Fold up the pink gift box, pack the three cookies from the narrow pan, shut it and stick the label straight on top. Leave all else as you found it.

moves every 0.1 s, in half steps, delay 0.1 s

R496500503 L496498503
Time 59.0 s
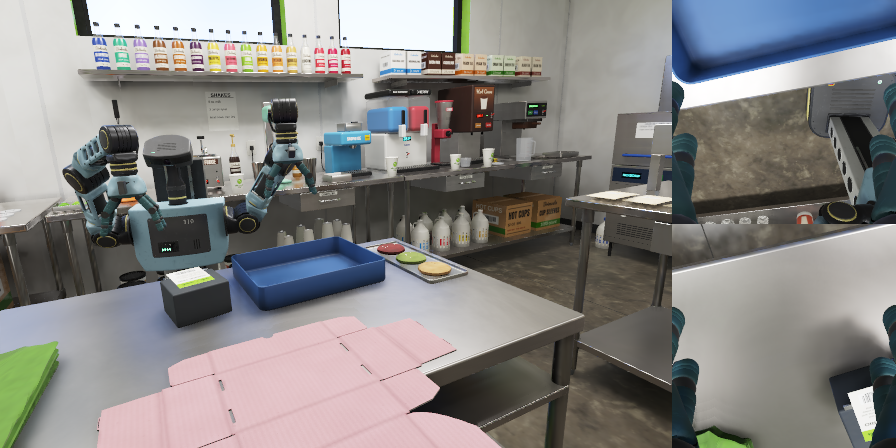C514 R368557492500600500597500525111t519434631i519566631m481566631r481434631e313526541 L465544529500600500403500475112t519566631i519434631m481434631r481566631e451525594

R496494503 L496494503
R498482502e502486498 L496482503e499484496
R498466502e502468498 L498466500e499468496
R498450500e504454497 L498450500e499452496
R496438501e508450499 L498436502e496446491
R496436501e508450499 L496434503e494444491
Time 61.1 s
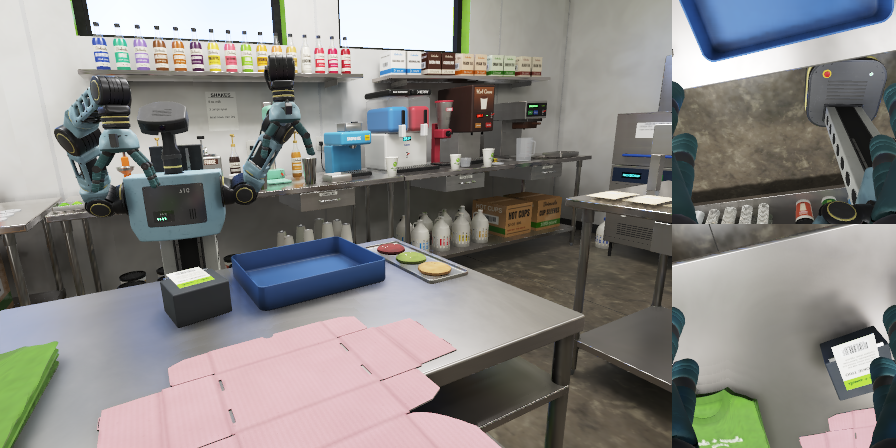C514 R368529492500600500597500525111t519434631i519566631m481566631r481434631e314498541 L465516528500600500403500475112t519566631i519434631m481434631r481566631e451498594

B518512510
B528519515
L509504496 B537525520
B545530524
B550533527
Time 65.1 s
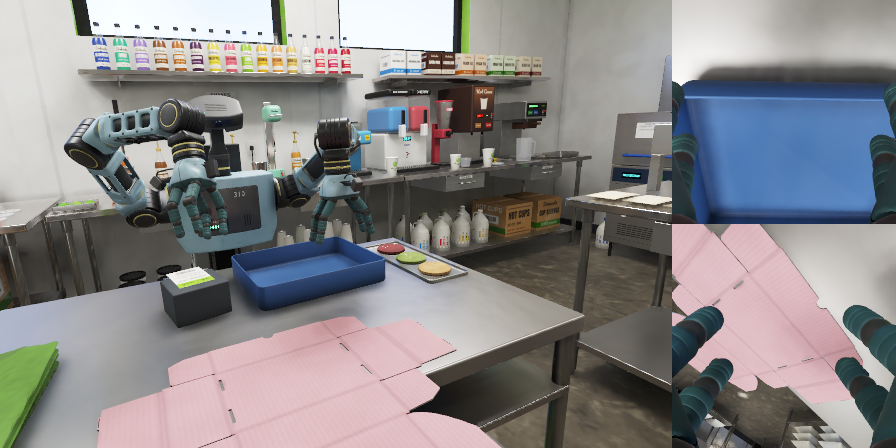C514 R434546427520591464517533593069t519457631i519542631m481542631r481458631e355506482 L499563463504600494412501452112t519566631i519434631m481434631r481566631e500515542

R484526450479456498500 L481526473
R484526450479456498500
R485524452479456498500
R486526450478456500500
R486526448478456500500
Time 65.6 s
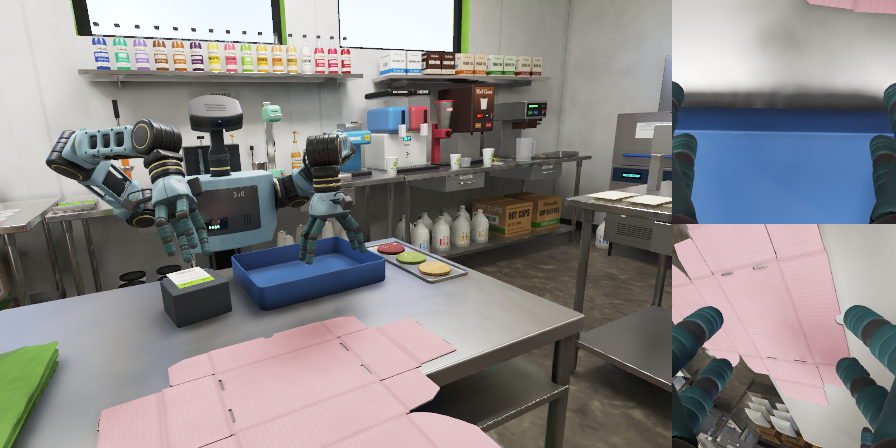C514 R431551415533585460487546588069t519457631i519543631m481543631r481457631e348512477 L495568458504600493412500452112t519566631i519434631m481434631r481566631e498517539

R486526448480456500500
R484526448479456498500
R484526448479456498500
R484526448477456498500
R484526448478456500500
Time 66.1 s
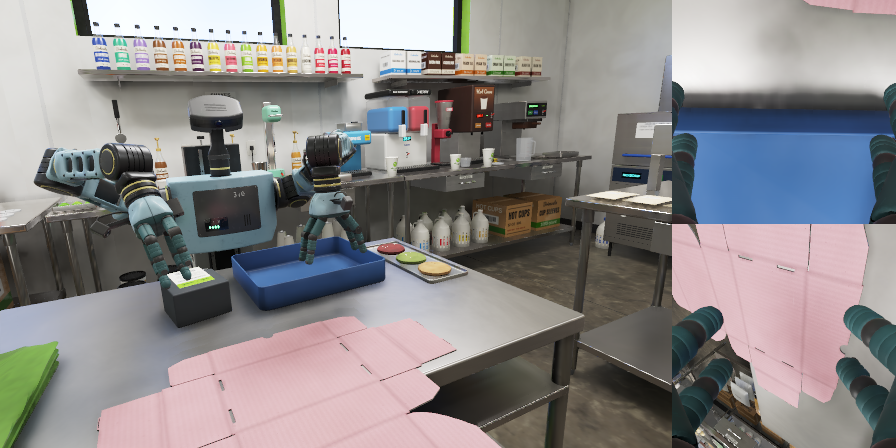C514 R429557403547579461460558571069t519457631i519543631m481543631r481457631e343522472 L495568458504600493412500452112t519566631i519434631m481434631r481566631e498516539

R486526450478456500500
R486526448479454498500
R486526448479454498500
R486526448479456498500
R487524452480458500500
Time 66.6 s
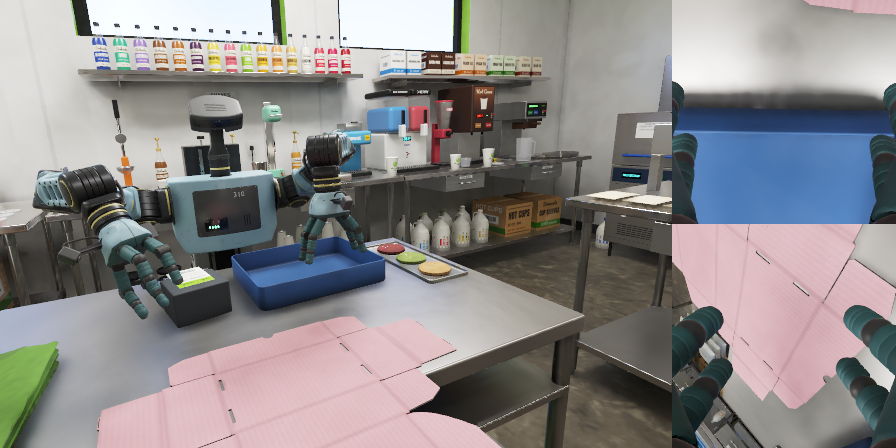C514 R426563392560573468441567544069t519457631i519543631m481543631r481457631e345532468 L495568458504600493412500452112t519566631i519434631m481434631r481566631e498516539

R492518467484470499500
hold
hold
hold
hold
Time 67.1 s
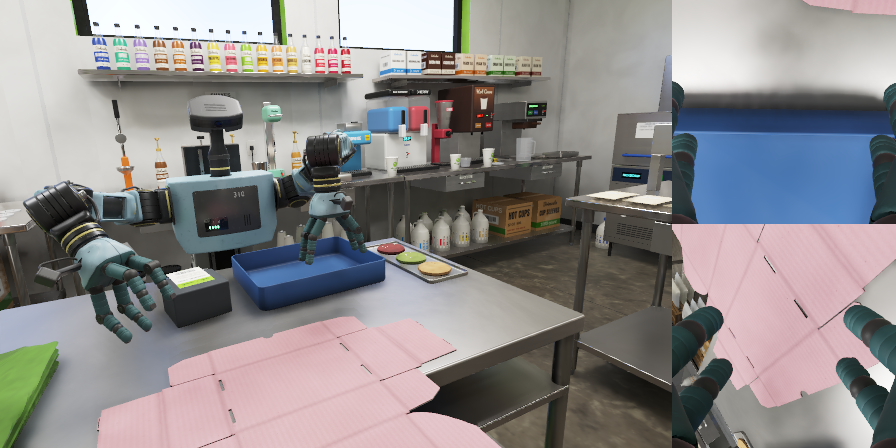C514 R425566386565571472435571528069t519457631i519543631m481543631r481457631e348537466 L495568458504600493412500452112t519566631i519434631m481434631r481566631e498516539

hold
hold
hold
R499496506 L501498504
L501498506
hold
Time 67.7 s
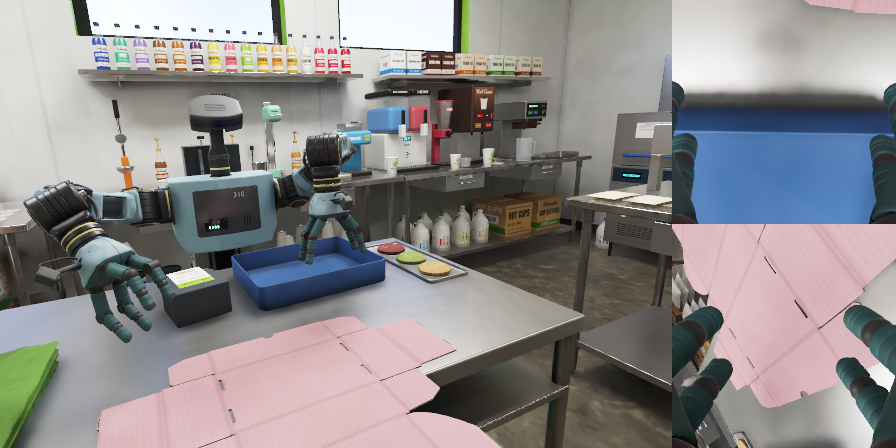C514 R424566386565571472435571528069t519457631i519543631m481543631r481457631e348536466 L496568458504600493412500452112t519566631i519434631m481434631r481566631e499516539

R501498506
hold
hold
hold
L502532502
L504566501
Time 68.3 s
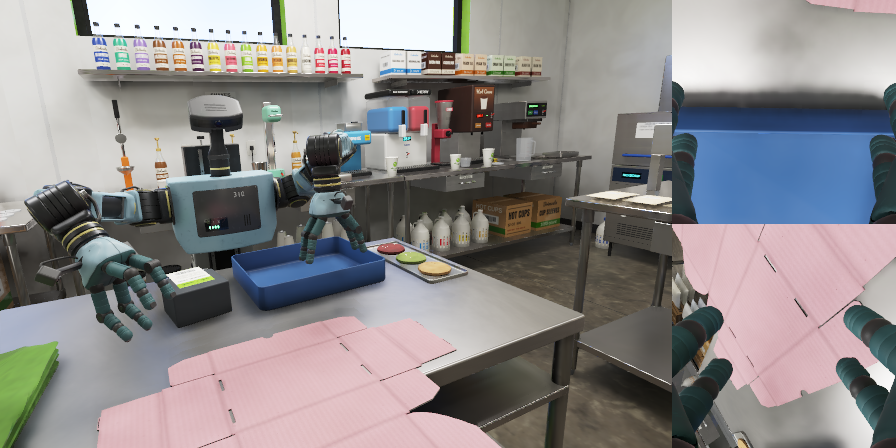C514 R425566386565571472435571528069t519457631i519543631m481543631r481457631e347536466 L496568458504600493412500452112t519566631i519434631m481434631r481566631e499517539

L507592503
L507592505
L500576512
L492554520
L487530527
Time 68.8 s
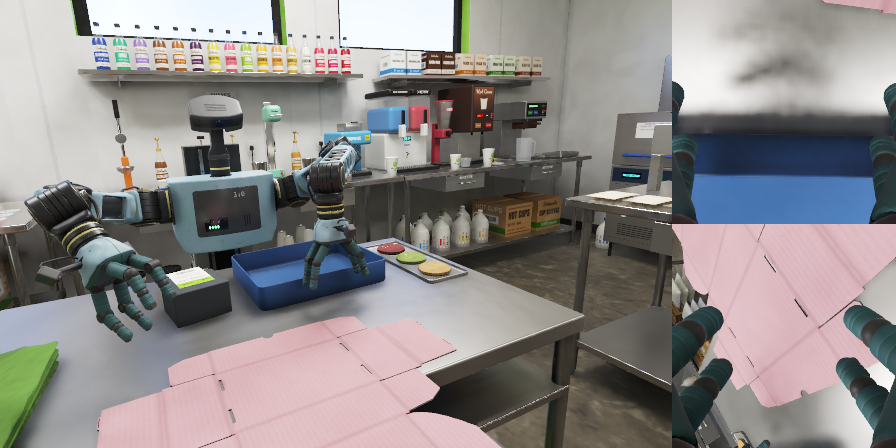C514 R425566386565571472435571528069t519457631i519543631m481543631r481457631e347536466 L496585458504600493412500452112t519566631i519434631m481434631r481566631e503522539

L485512529e517502517
L490502522e515504514
L494498513
hold
hold
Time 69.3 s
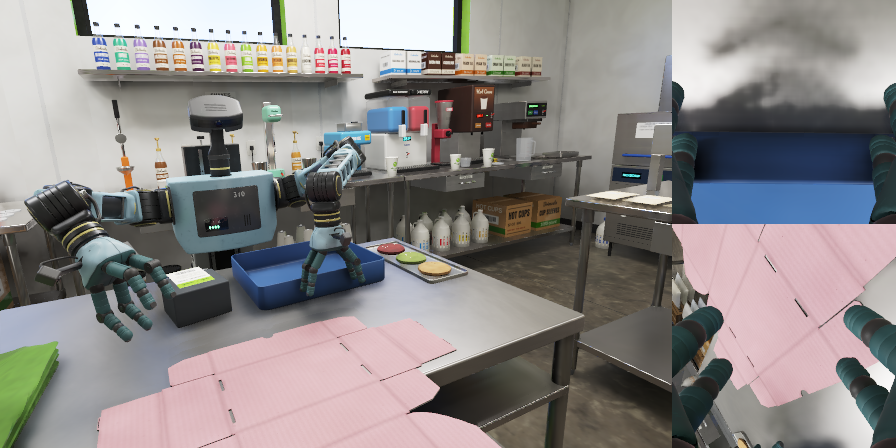C514 R425566386565571472435571528069t519457631i519543631m481543631r481457631e347536466 L494588462504600493412500453112t519566631i519434631m481434631r481566631e506522542

hold
hold
hold
L493498516
L486498531
L476498547
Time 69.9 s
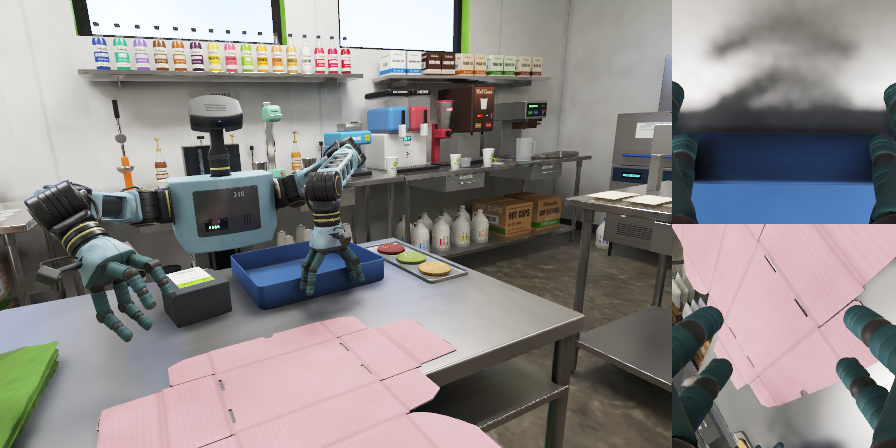C514 R425566386565571472435571528069t519457631i519543631m481543631r481457631e347536466 L494588463504600493412500452112t519566631i519434631m481434631r481566631e507521543

L470498559
L465498564
L466498566
L469500561
L472500556e508484529
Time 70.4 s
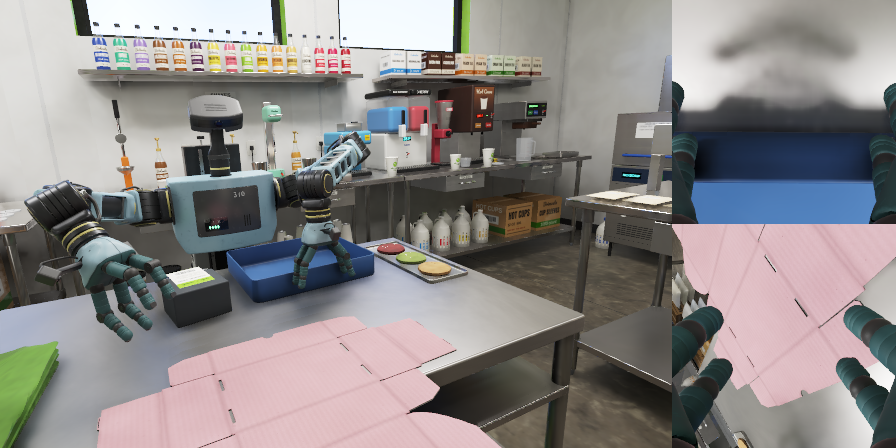C514 R425566386565571472435571528069t519457631i519543631m481543631r481457631e347536466 L487587475504600492412500452112t519566631i519434631m481434631r481566631e511517551

L473500550
L479496541
L497484505
L515470463500500498500
L524470422493504497500
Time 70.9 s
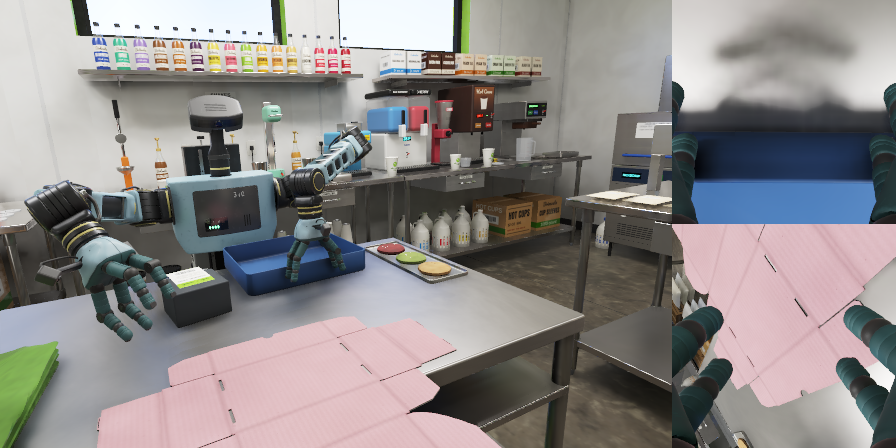C514 R425566387565570472435571528069t519457631i519543631m481543631r481457631e347536466 L484586482504600492412500452112t519566631i519434631m481434631r481566631e511515554

L520478399484508493500
L515490387478512492500
L510494380473514489500
L509496376471514489500e455524433
L509498374471514489500
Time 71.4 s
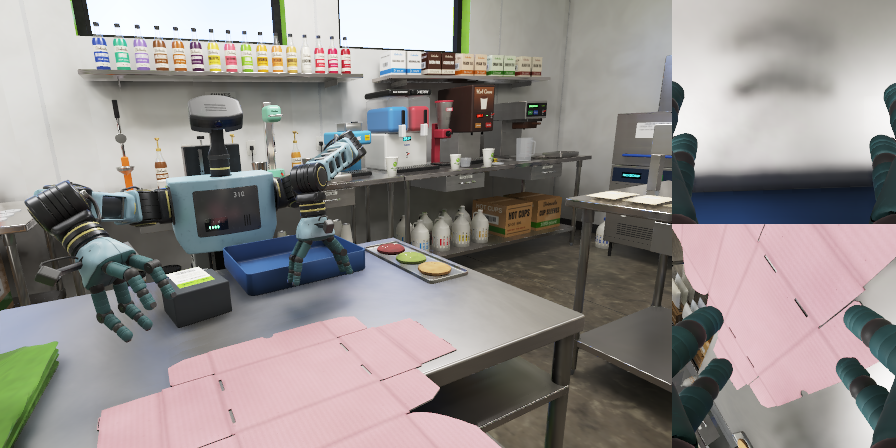C514 R425566386565571472435571528069t519457631i519543631m481543631r481457631e347536466 L488583459508598481409499458112t519566631i519434631m481434631r481566631e504519541

L508498372471514489500
L508500372471514487500
L508500372469514487500
L508498380471514489500
L504498416478510492500
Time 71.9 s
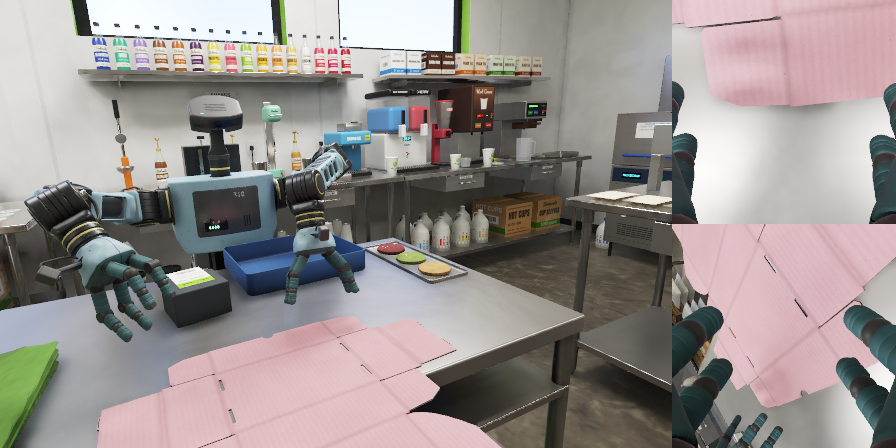C514 R425566386565571472435571528069t519457631i519543631m481543631r481457631e347536466 L489583431512592462405500468112t519566631i519434631m481434631r481566631e491529527

L502498457
hold
hold
hold
hold
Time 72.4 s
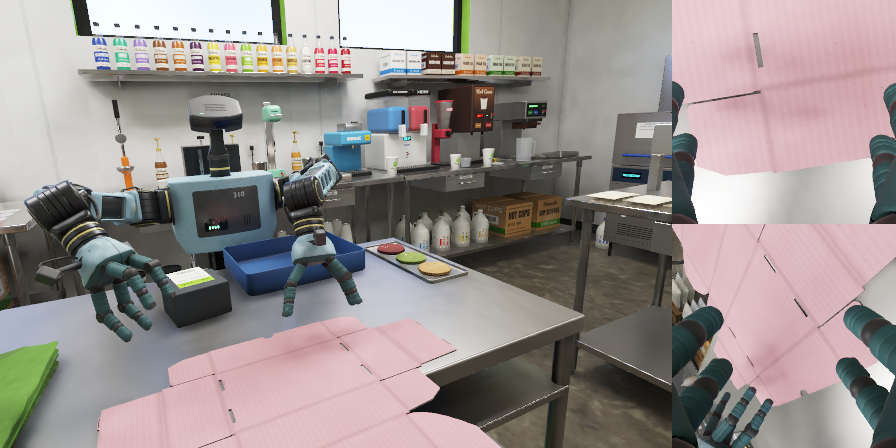C514 R425566386565570472435571528069t519457631i519543631m481543631r481457631e347536466 L490582423513588455404500471112t519566631i519434631m481434631r481566631e488532524

R502532502 L502530502500502500500
R505562503 L502558502
R507588503 L502572502
R506590501e503532493 L502562502
R503564504 L501538504498500500500
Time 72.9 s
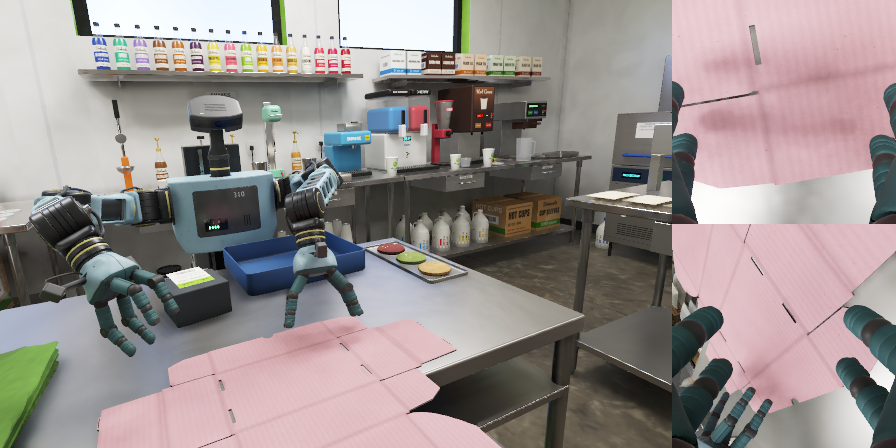C514 R425576386565571472435571528069t519457631i519543631m481543631r481457631e346541465 L490591422513588455404500472112t519566631i519434631m481434631r481566631e489536523

hold
R501508504
hold
hold
hold
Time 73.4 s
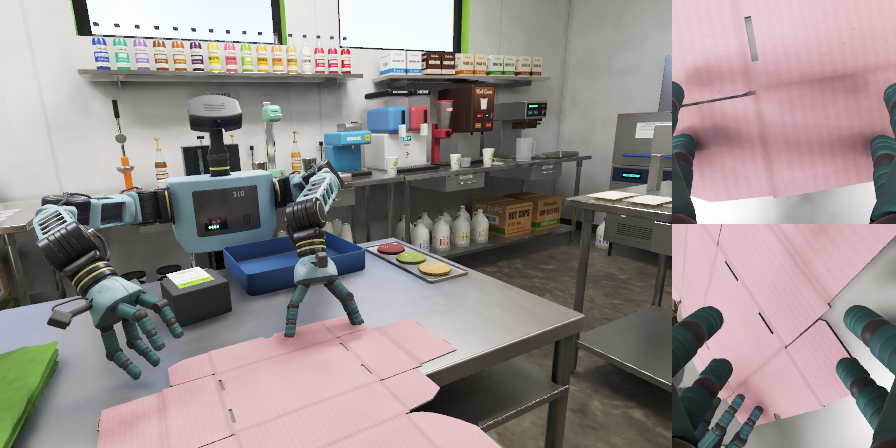C514 R425582386565570472435571528069t519457631i519543631m481543631r481457631e347542465 L490593422513588454404500472112t519566631i519434631m481433631r481567631e489536523

Lm500502501
hold
R502498502
R504498501 Lr500499501
hold
Lm500502501
hold
Lr500498500
Lm500502501
R502512502
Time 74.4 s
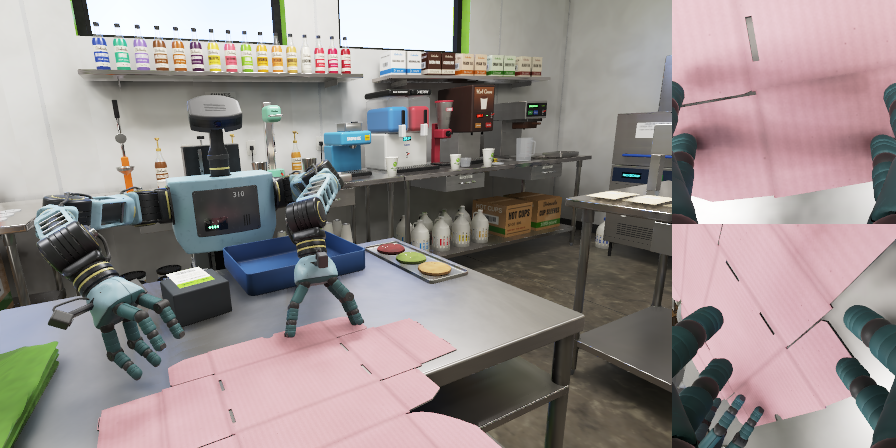C514 R426582386565570472435571528069t519457631i519543631m481543631r481457631e347542465 L490593422513588454404500472112t519566631i519434631m481433631r481567631e489537523

R503534504 L501514504m500503501
R510542508 L501516504r500498501
R521532514
R525508514
R518490511
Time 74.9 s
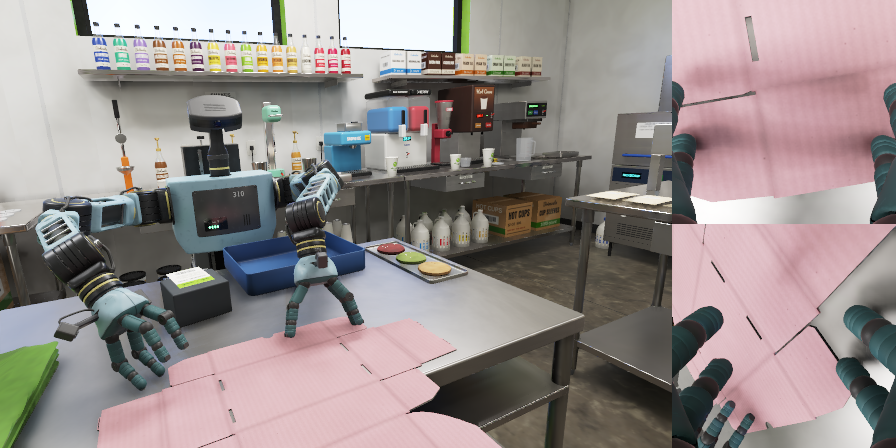C514 R428588387565570471436571528069t519457631i519542631m481542631r481457631e347544465 L490593422513588454404500472112t519566631i519434631m481433631r481567631e489537523

R514478508 Lr500497501
R514468508 Lm500504502
R516460509 Lr500497502
R521458512502500500500m500496500
R525458516m500495500 Lm500505502
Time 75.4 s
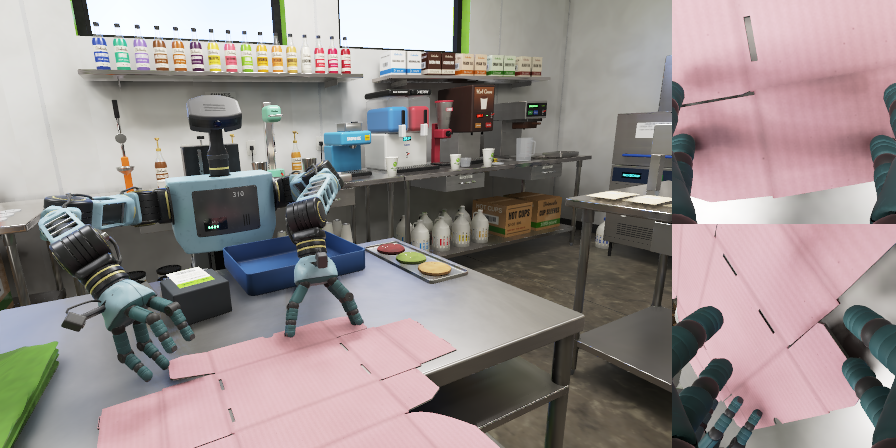C514 R429583388565571471435571528069t519457631i519543631m481547631r481457631e348542465 L490593422513588455404500473112t519566631i519434631m481433631r481566631e490537524

R532458516m500494501
R527462513m500493501 L500516502m500506502
R511466504
R486494492m500494501
R461534479m500498500 Lr500497501
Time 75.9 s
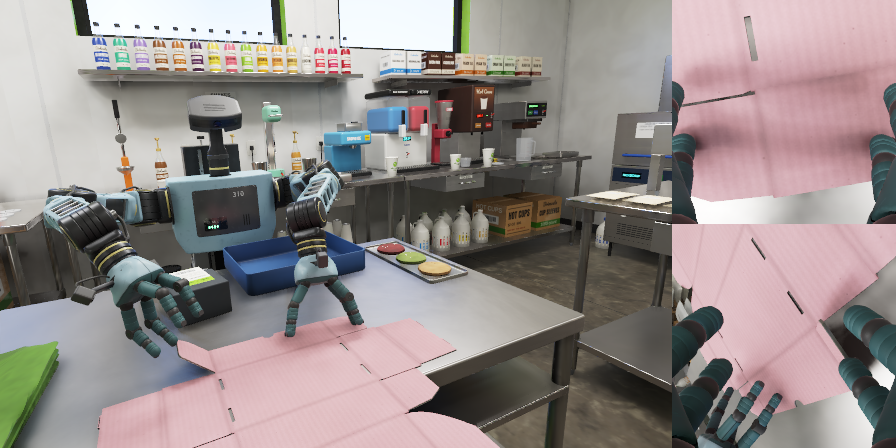C514 R433574390564571472435570528069t519457631i519543631m481542631r481457631e350539466 L490593422513588454404500473112t519566631i519434631m481433631r481567631e489537524

R455566478m500501500
R469576486m500503500 Lm500505502r500496501
R496564499
R529538515 Lr500496501
R545504524 Lm500506502
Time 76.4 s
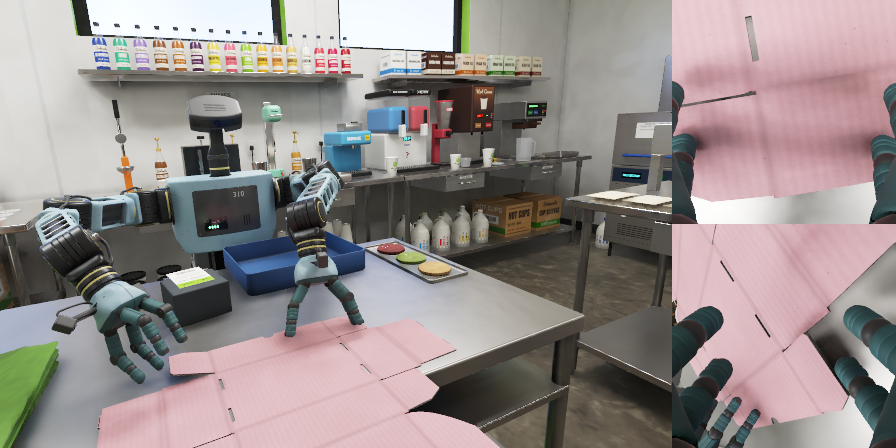C514 R427586387565571472435571528069t519457631i519543631m481543632r481457631e348545465 L490593422513588455404500473112t519566631i519434631m481433631r481567631e490537524

R543472522
R538452519 Lr500496502
R539446521 Lr500495502
R548452526 Lm500507503
R556460528m500499499
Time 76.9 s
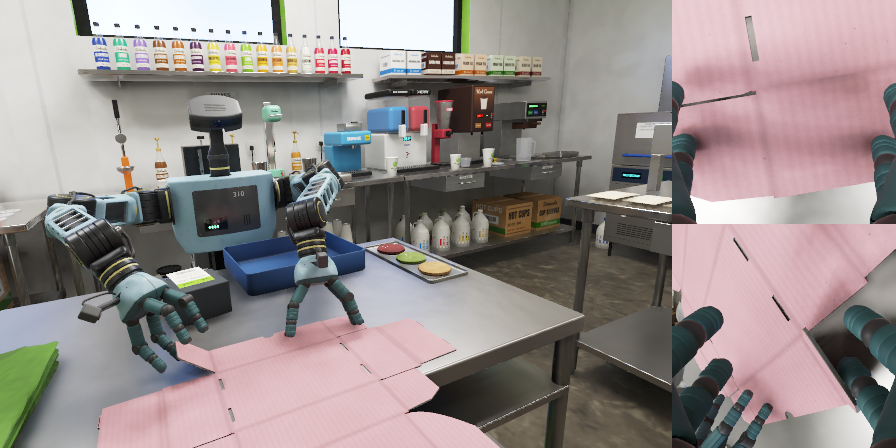C514 R435580391565571472435571528069t519457631i519543631m481544631r481457631e351540465 L490593422513588455404500473112t519566631i519434631m481433631r481567631e489537524

R561474531e535476504
R563488533
R563506533m500498500 Lr500495502
R559520532m500497500
R554532528
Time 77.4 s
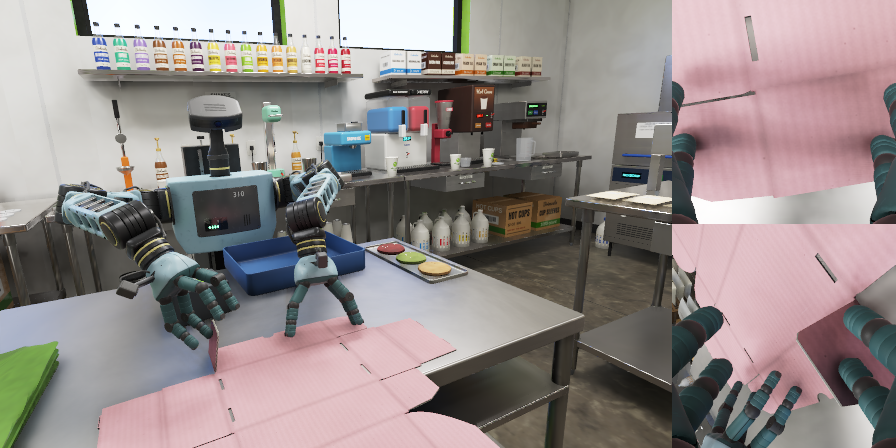C514 R448577397565571472435571528069t519457631i519543631m481544631r481457631e358537466 L490593422513588455404500473112t519566631i519434631m481433631r481567631e489537523

R543540522 Lm500508502
R532542516
R523542512 Lm500508503
R502514502 Lm500508503r500494503
R473466487m500500501
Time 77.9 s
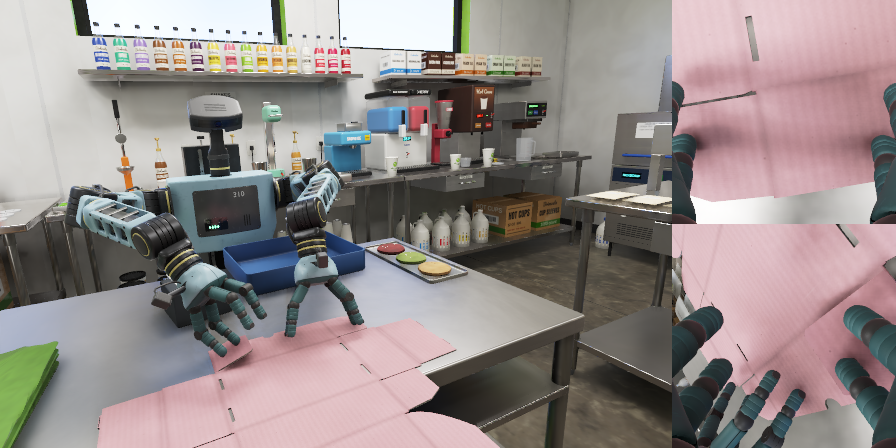C514 R456585401565571472435571528069t519457631i519543631m481542631r481457631e361539465 L490593422513588455404500473112t519566631i519434631m481433631r481567631e489537523

R441436470
R415438457 Lm500508503r500493502
R412450454497496505500m500501500
R427452459492488514500m500501500
R454452470488480525500 Lm500509503
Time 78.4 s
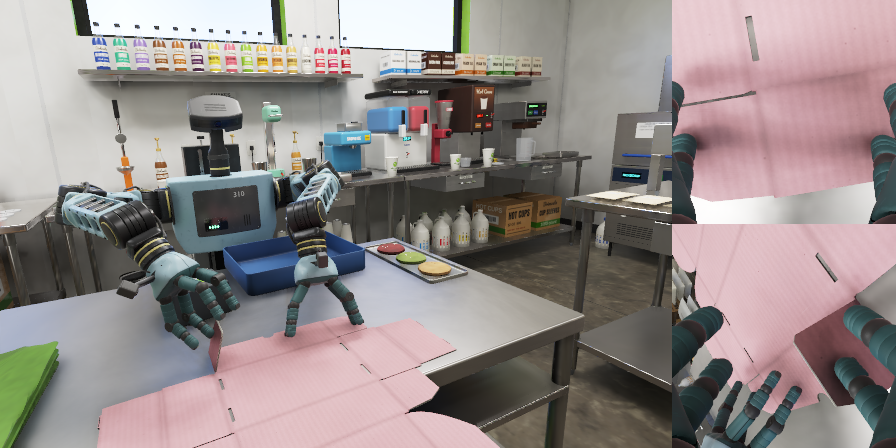C514 R442574394564571472434570527069t519457631i519543631m481542631r481457631e354537466 L490593422513588455404500473112t519566631i519434631m481433631r481567631e490537524

R476454482484476532500 Lr500493503
R491466494482474534500
R501480506482472534500
R507496513482472532500
R512506518482472534500 Lm500509504r500492503
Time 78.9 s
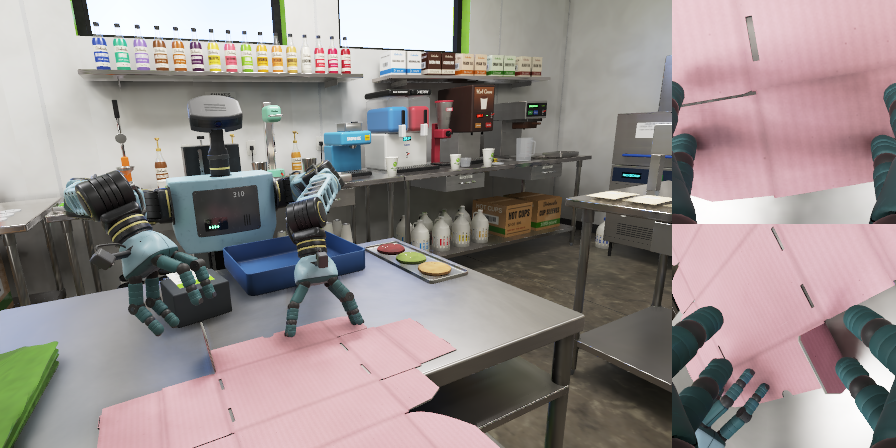C514 R437567392552581474417555505069t519457631i519543631m481542631r481457631e364533467 L490593423513588455404500472112t519566631i519434631m481434631r481567631e489537524

R512510518482472534500
R514510520482472534500
R514510520482472534500 Lm500510503
R512510520482474534500 Lr500492503
R512510520482474532500
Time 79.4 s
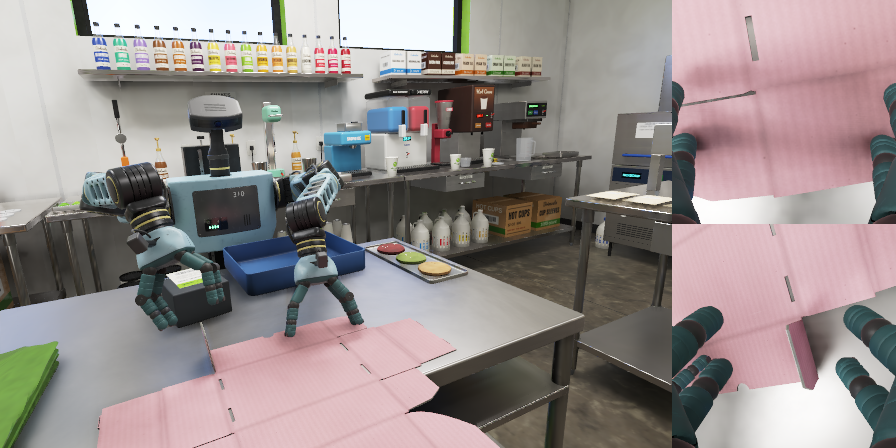C514 R439569395537589472407532481069t519457631i519543631m481542631r481457631e371531469 L490593423513588455404500472112t519566631i519434631m481433631r481567631e489537523

R512510520482472532500
R512510520482472534500 Lr500491503
R512510520482472534500
R510510519485478527500 Lm500510503
R507506513491486516500
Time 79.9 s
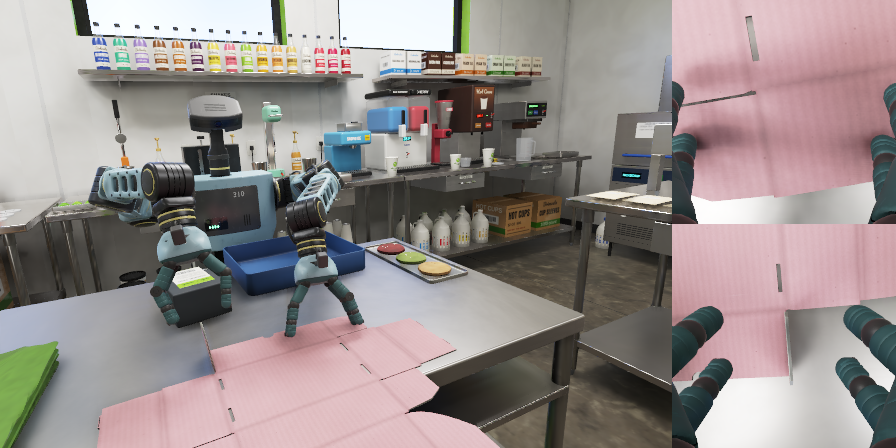C514 R441571399521591465409506459069t519457631i519543631m481542631r481457631e375529471 L490593423513588455404500472112t519566631i519434631m481433631r481567631e489537523

hold
Lr500490503
hold
Lm500511504
hold
hold
R500502500 Lr500490503
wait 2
R500502500 Lm500512504
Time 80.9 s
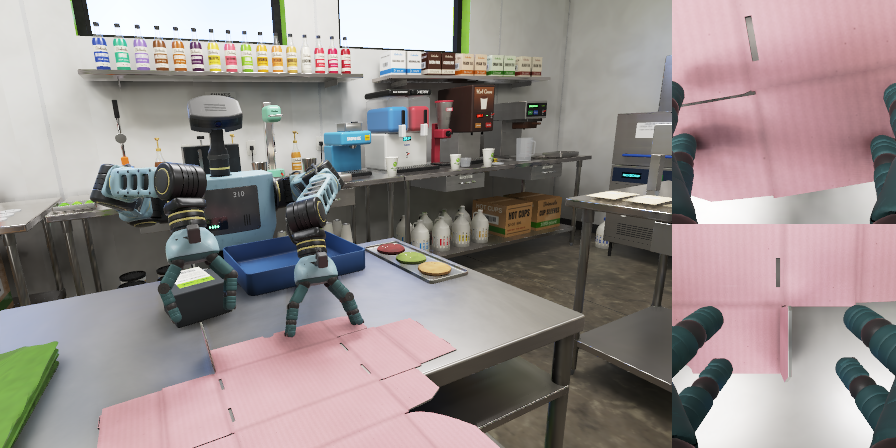C514 R441572400518591464410500455069t519457631i519543631m481542631r481457631e375529471 L490593422513588455404500472112t519566631i519434631m481433631r481567631e489537523

hold
Lr500489504
hold
R502506502t500506500i500495500m500495500r500505500 L500512502
R500530502t500510500m500491500 L500494502
R496558503t500504500i500495500m500496500e488510492 L501472504500500500500
R497572505t500505500i500495500m500495500r500505500 L505450507m500512504
R495570507i500495500r500505500 L513434514m500502501r500499500
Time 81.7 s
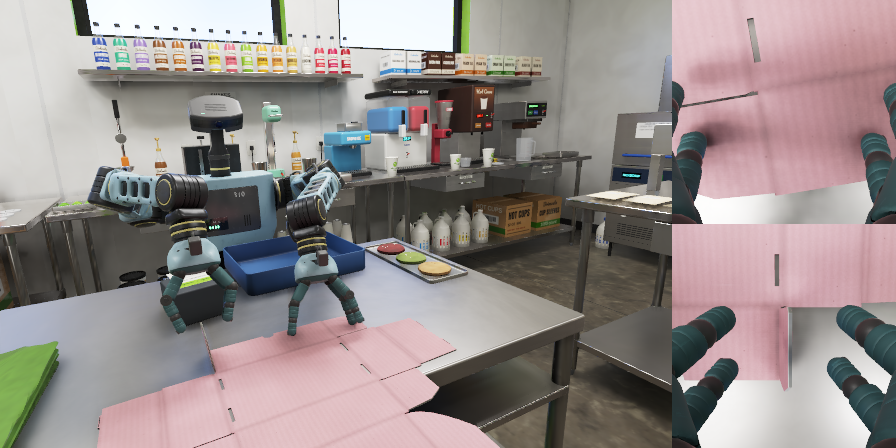C514 R441580399518591464410500455057t519464631i519537631m481536631r481462631e373530470 L491590422513588455404500472112t519566631i519434631m481443634r481558634e490535524

R495546507500502500500t500501500i500499500m500499500r500501500 L529428523m500493498r500507498
Rt500506499i500491499m500491499r500509499 L540432527m500491497r500508497
Rt500501500i500499500m500499500r500501500 L535452522m500492497r500507498
R501502504i500499500r500501500 L521476512
Rt500498500m500502500
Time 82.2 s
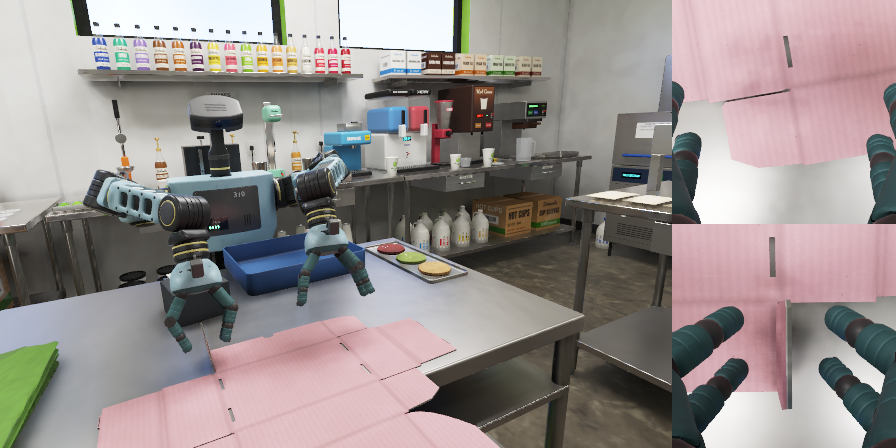C514 R441586400518591464410500456048t519468631i519532631m481532631r481467631e372532469 L497578426513588455404500472112t519566631i519434631m481435632r481566631e494529528

hold
hold
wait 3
R496496503
hold
hold
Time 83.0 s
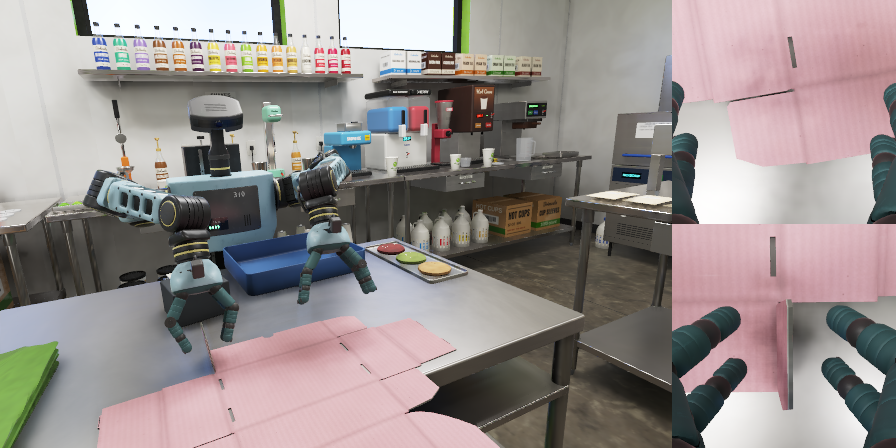C514 R441585400518591464410500456049t519467631i519533631m481533631r481467631e371531469 L497578426513588455404500472112t519566631i519434631m481434631r481566631e494529528

R499498504
hold
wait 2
Rt500514501i500492501m500491501r500509501
Rt500512502i500487498m500486498r500508501
Rt500513501i500486498m500486498r500509501
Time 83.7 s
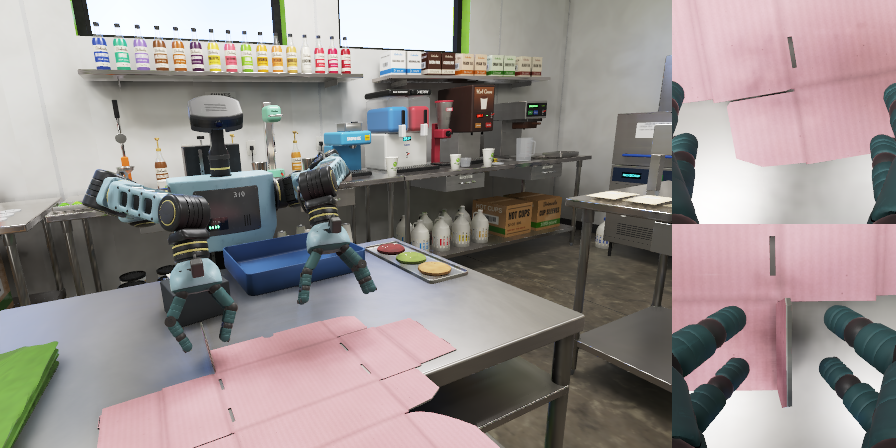C514 R441585400518591464410500456033t519477632i519527631m481526631r481473632e371531469 L497578426513588455404500472112t519566631i519434631m481434631r481566631e494529528

Rt500515499i500487497m500487497r500509500
Rt500514498i500489498m500489497r500510499
Ri500490497m500489497r500510498
Ri500490497m500490497r500510498
Ri500491498m500491498r500509499
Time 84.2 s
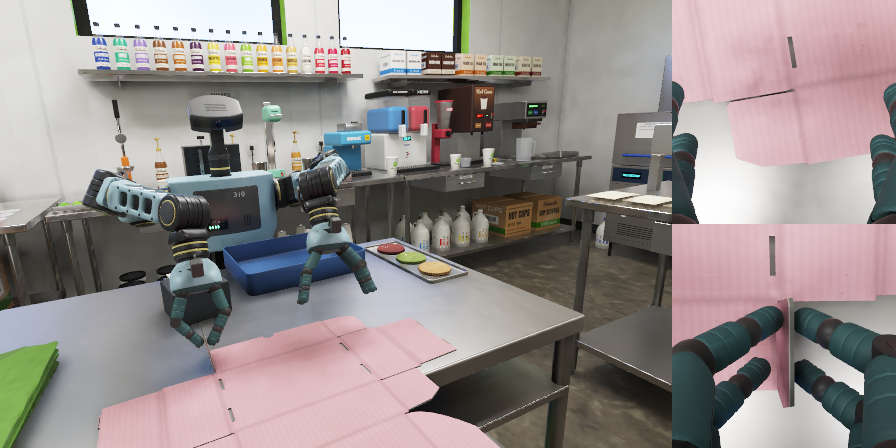C514 R441585400518591464410500456001t519493631i519510628m481509627r481486631e371531469 L497578426513588455404500472112t519566631i519434631m481434631r481566631e494529528

Ri500491498m500491498r500509499
Rt500502499i500491498m500491498r500507499
Rt500504498i500491497m500490497r500510497
R498500502t500506497m500491496r500512495
Rt500509496i500492496r500513494
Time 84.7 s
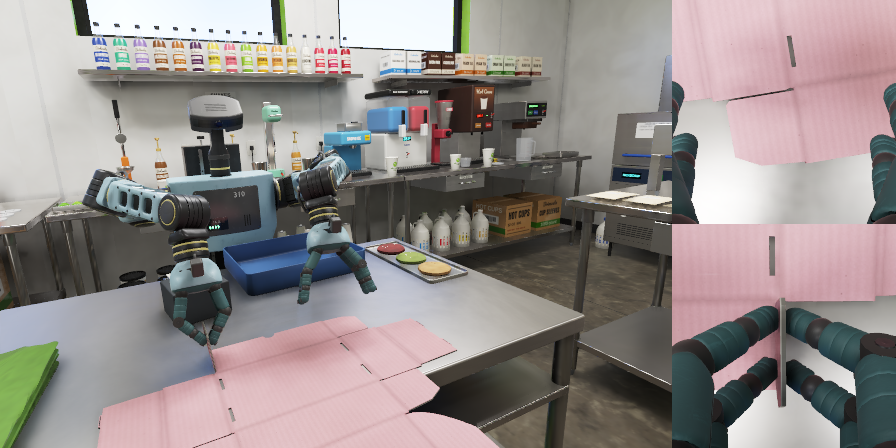C514 R441585400518591464410500456000t519491631i519506628m481505628r481490631e371531469 L497578426513588455404500472112t519566631i519434631m481434631r481566631e494529528

Rt500510495
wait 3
R498500502
hold
hold
R497502517 L519494515494492509500
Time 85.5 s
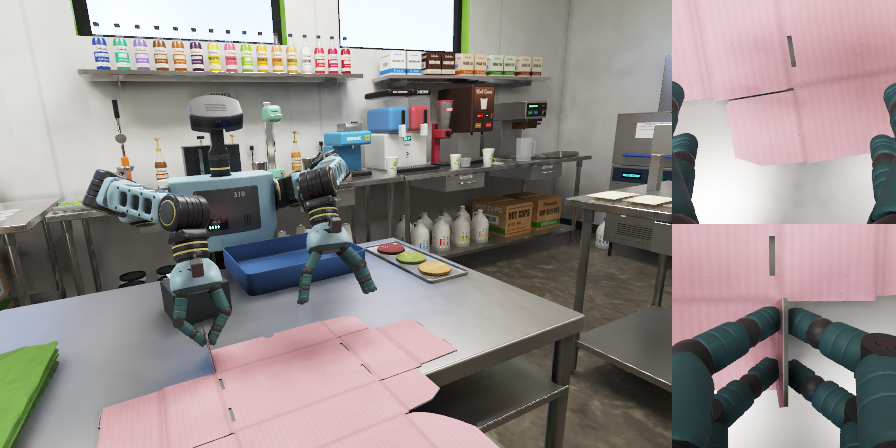C514 R441585400518592464410500456000t519492630i519507628m481505628r481490631e371531469 L497578426513588455404500472112t519566631i519434631m481434631r481566631e494529528

R496500533 L540492527487482519500e545484536
R494500552 L558488538482476526500e563482551
R494500564 L563488541483474528500e563490555
R493502572 L561488541483474528500
R492502577 L560488540483474528500
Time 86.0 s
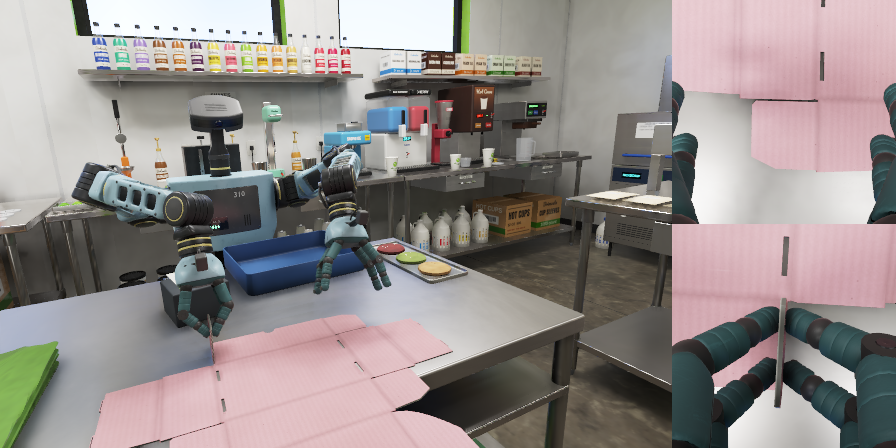C514 R440585410518591463410500456000t519492630i519507628m481505627r481491631e364526470 L508576432507584447411481459112t519566631i519434631m481434631r481566631e506526539

R492500579 L560488540483472528500
R492500579 L560488540483472528500
R494500574 L560490538483474528500
R493500571 L558490536485476527500
R494500564 L540492527490482520500
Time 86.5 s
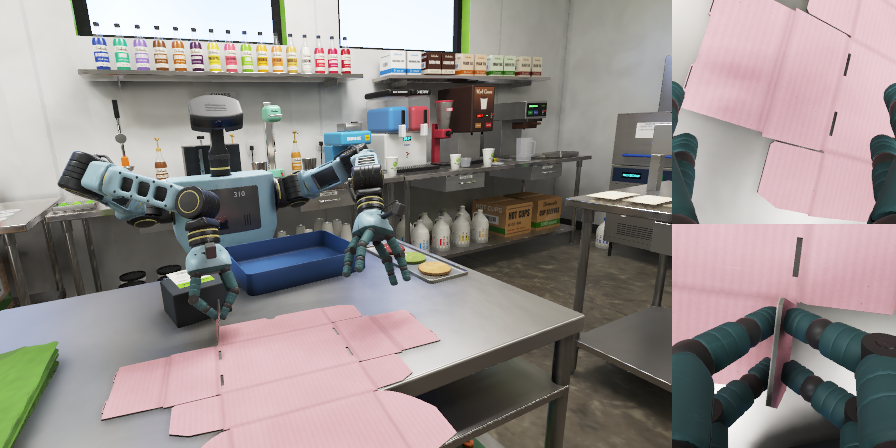C514 R439585426518591463410500456000t519492630i519506628m481504627r481490631e358520472 L520574440501578437427458447112t519566631i519434631m481434631r481566631e517528551

R494500554
R495500536
hold
L498498500
hold
